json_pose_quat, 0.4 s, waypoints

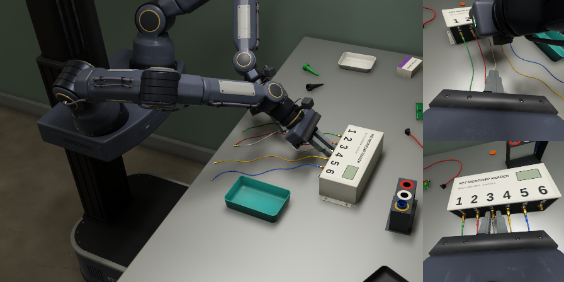R 734 -6 45, 76 6 -64, 2 -100 -8, 12. L 578 38 43, 71 -40 -58, -49 -87 1, 0. Camera 1182 -1253 1179, -43 65 -63, 87 48 -10
{"right": {"position": [0.734, -0.006, 0.045], "rotation": [0.039, -0.906, 0.008, -0.422], "gripper": 0.012}, "left": {"position": [0.578, 0.038, 0.043], "rotation": [0.118, 0.860, -0.221, 0.444], "gripper": 0.000}}

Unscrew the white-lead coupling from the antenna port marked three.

{"right": {"position": [0.732, -0.004, 0.030], "rotation": [0.039, -0.906, 0.008, -0.421], "gripper": 0.011}, "left": {"position": [0.578, 0.039, 0.043]}}
